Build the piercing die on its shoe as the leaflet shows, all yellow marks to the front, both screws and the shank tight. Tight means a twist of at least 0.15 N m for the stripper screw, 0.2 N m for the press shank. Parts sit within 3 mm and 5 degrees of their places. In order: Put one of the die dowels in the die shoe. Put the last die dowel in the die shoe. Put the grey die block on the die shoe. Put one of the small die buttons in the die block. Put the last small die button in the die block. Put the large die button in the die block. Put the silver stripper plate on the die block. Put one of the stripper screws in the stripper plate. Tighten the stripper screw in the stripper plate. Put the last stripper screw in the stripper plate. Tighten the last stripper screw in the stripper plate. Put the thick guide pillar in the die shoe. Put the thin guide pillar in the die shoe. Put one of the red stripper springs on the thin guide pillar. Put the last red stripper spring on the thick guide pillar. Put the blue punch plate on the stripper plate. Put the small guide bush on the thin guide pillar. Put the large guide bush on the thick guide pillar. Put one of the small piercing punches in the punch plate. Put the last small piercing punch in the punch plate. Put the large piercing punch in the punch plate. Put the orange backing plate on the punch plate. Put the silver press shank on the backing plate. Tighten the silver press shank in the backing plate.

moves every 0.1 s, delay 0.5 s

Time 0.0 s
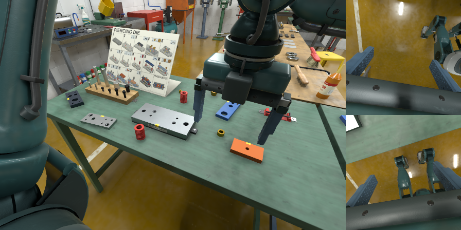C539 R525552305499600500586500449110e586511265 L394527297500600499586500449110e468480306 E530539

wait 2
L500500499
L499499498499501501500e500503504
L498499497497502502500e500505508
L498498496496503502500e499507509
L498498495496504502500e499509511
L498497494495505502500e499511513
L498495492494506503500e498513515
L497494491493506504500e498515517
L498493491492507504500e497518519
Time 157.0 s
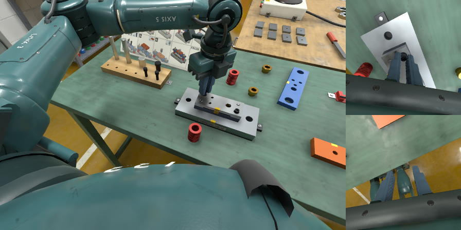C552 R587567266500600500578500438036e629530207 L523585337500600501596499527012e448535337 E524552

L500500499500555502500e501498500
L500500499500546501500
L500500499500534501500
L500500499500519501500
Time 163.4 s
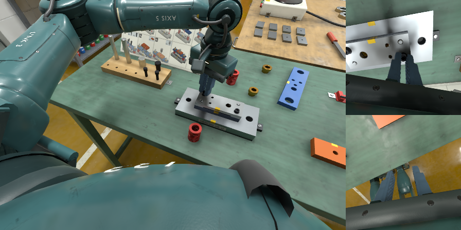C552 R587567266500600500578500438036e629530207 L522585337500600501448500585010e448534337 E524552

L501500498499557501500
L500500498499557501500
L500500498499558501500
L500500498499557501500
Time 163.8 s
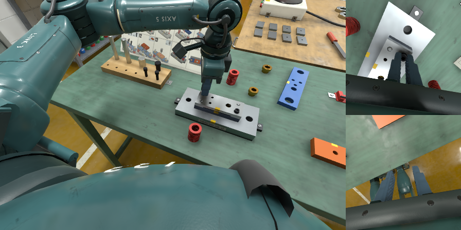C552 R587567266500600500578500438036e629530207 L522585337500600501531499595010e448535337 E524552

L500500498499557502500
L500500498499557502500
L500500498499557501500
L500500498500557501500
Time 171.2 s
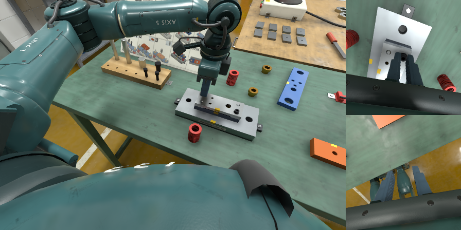C552 R587567266500600500578500438036e629530207 L522586337500600501551499586012e448537337 E524552

L500500497499558501500
L500500497499558501500
L500500497499558502500
L500500497499556502500
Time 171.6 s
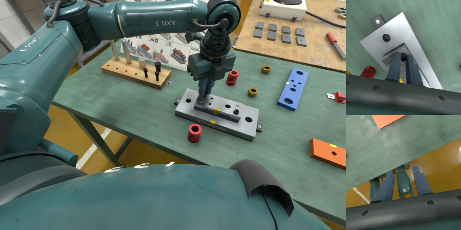C552 R587568266500600500578500438036e629531207 L522586337501600501599499517012e448537337 E524552

L500500498499546501500
L501500498500535500500
L501500498500519500500
L501500498500507500500
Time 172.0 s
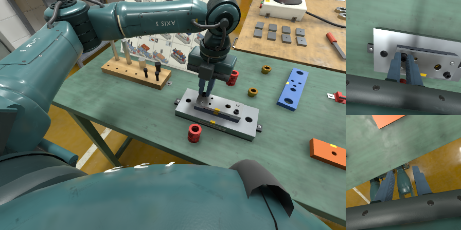C552 R587568266500600500578500438036e629531207 L523586337501600501576500435011e447537337 E524552

hold
hold
L500500500500500500500
hold
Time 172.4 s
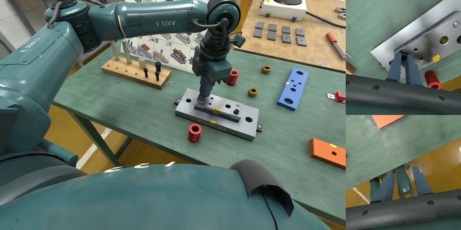C552 R587568266500600500578500438036e629531207 L522586337501600501524501403010e447537337 E524552

hold
hold
L500500500500500500513
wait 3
L500500500500499500500
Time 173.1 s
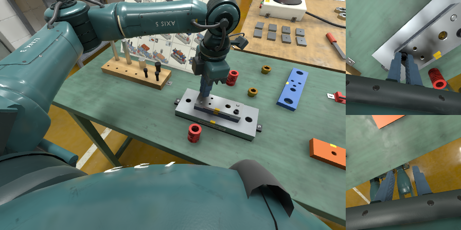C552 R587568266500600500578500438036e629531207 L522586337501600501522501402010e447537337 E524552

L501500499499489500500
L501500498499476500500
L500500499500462500500
L500500500500450499500
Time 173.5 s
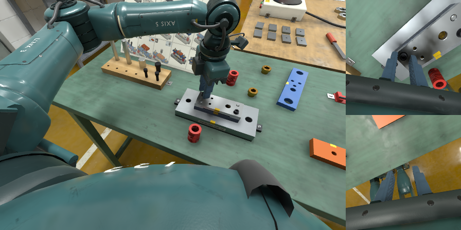C552 R587568266500600500578500438036e629531207 L522586337501600501522501402023e447537337 E524552

L500500500500444499500
L500500500500443499500
L500500500500444499500
L500500500500443499500
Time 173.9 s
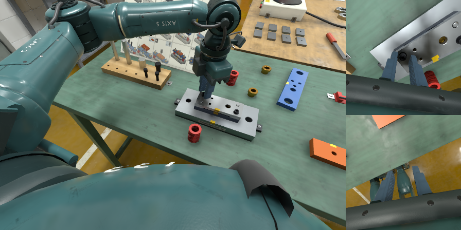C552 R587568266500600500578500438036e629531207 L523586336500600500546500411023e448538337 E524552

L500500500500443499500
L500500500500443499500
L500500500500443499500
L500500500501443499500e502498500
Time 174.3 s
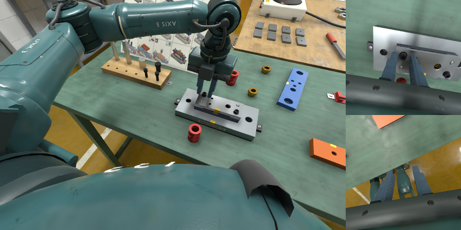C552 R587568266500600500578500438036e629531207 L523586337501600500597500475023e448538337 E524552

L500500500501443499500
L500500500500443499500
L500500500500443499500
L501500500500443499500
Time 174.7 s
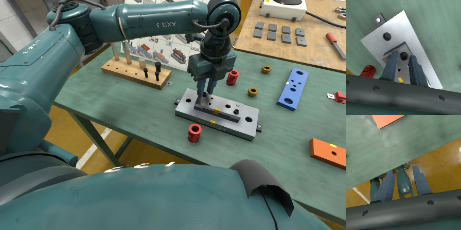C552 R587568267500600500578500438036e629531207 L523586337500600500582499557023e448539337 E524552

L500500500500443499500
L500500500500444499500e501499500
L500500500500444499500
L500500500500443499500
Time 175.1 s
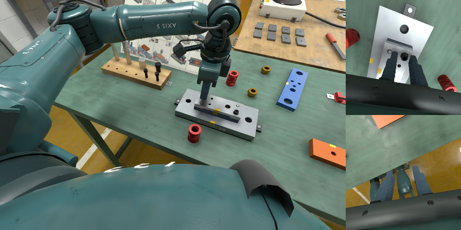C552 R587568267500600500578500438036e629531207 L522587337500600501509499600023e448539337 E524552

L500500500500443499500
L500500500501443499500
L500500499500443499500
L500500499500443499500e501499500
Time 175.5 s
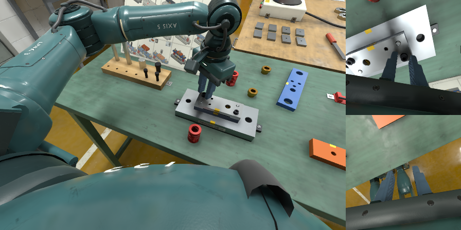C552 R587568267500600500578500438036e629531207 L523587337500600500430500571023e448539337 E524552

L500500500500443500500
L500500500500444499500
L500501500500452499500
L500500500500463499477
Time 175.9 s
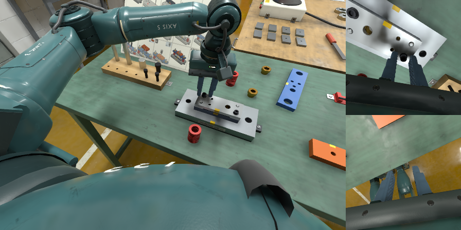C552 R587568266500600500578500438036e629531207 L523587337500600501400500492023e448540337 E524552

L500500500500478500500
hold
L499500498
hold
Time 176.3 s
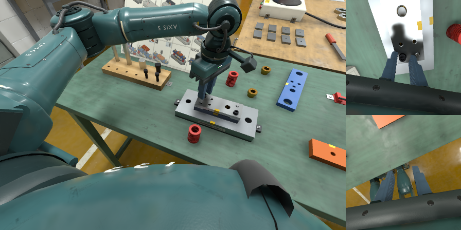C552 R587569267500600500578500438036e629531207 L523587336500600500440500420023e448541337 E524552

hold
L499500498499514500500
L499500498499529501500
L499500498500543501500
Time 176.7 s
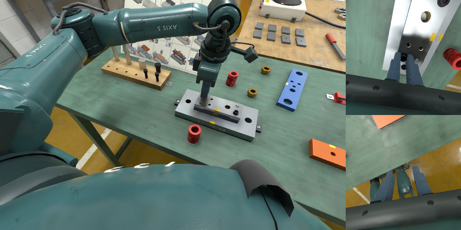C552 R587569266500600500578500438036e629531206 L523587337500600501464501407012e448541337 E524552

L499500498500553501500
L499500499500557502500
L499500499500558502500
L499500499499558501500
L500500499499558501500
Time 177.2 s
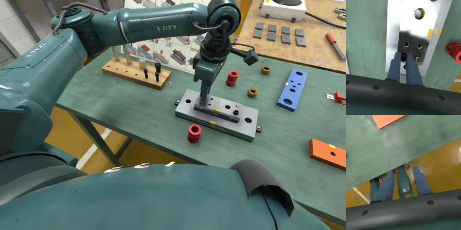C552 R587569266500600500578500437036e629531206 L523587337500600501439501421012e448541337 E524552

L500500499500557502500
L501500499500557502500
L501500499500557501500
L501500499500557501500
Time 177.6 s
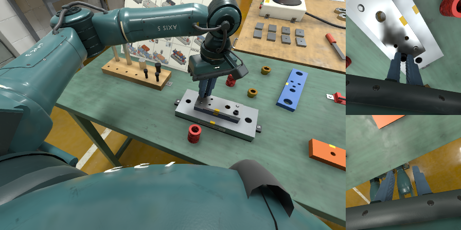C552 R587569267500600500578500438036e629531207 L523587337500600501400500494011e448540337 E524552

L501500499500557501500
L502500499499557501500
L502500498499558501500
L502500498500557501500
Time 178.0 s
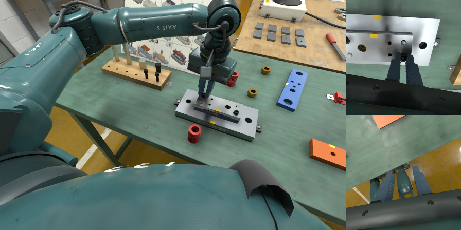C552 R587569266500600500578500438036e629531206 L522587337499600501431499573011e448540337 E524552

L502500497499557500500
L502500497499557500500
L502500497499558501500
L500500497499557501500
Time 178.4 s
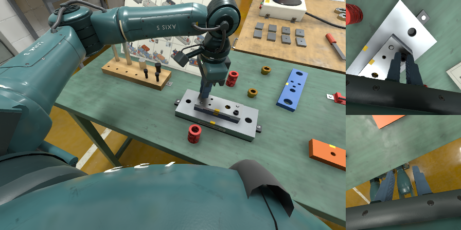C552 R587569266500600500578500438036e629531206 L522587337499600501510499599011e448540337 E524552

L500500498499557501500
L500500498499557501500
L500500498499557501500
L500500498500557502500
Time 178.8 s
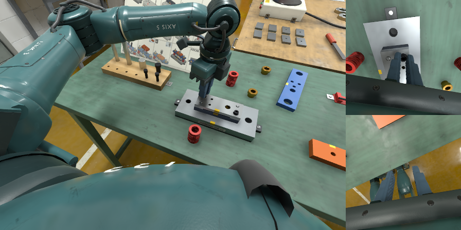C552 R587569266500600500578500438036e629531206 L523587337500600501583499556011e448539337 E524552

L500500498500557502500
L501500498499556502500
L501500498499546501500
L501500498500534501500
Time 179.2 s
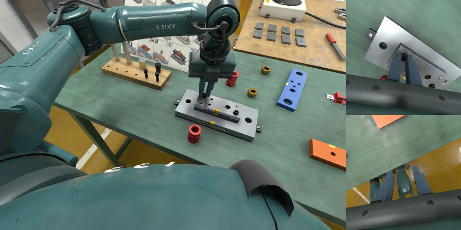C552 R587569266500600500578500438036e629531206 L523587337501600501596499473010e447539337 E524552

L500500498500519500500
hold
L501500498499501500500
hold
